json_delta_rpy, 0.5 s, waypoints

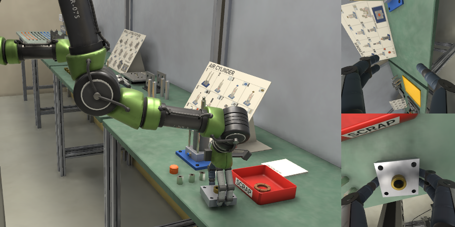R 483 -263 28, 0 0 -100, -22 -98 0, 73, tips 0 -44 145, 12 46 147, -12 46 147. L 363 227 188, 81 14 -56, -58 29 -76, 80, tips 0 49 145, 12 -48 147, -12 -48 147. Base. Camera -93 -1100 569, 43 85 -30, 90 -44 4

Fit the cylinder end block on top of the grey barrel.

{"right": {"position": {"x": 10.3, "y": 75.0, "z": 191.5}, "rotation": {"roll": 0.0, "pitch": 0.0, "yaw": 2.9}, "grip": 0.46, "thumb": {"thumb_x": 0.0, "thumb_y": 37.6, "thumb_z": -9.8}, "index": {"index_x": 0.0, "index_y": -32.0, "index_z": -6.0}, "middle": {"middle_x": 0.0, "middle_y": -31.0, "middle_z": -5.9}}, "left": {"position": {"x": -0.3, "y": 0.2, "z": 0.1}, "grip": 0.64, "thumb": {"thumb_x": 0.0, "thumb_y": 0.2, "thumb_z": 0.0}, "index": {"index_x": 0.0, "index_y": 0.4, "index_z": -0.2}, "middle": {"middle_x": 0.0, "middle_y": 0.2, "middle_z": -0.1}}, "base": {"forward": -0.1, "left": 0.0, "turn_left": 0.0}}
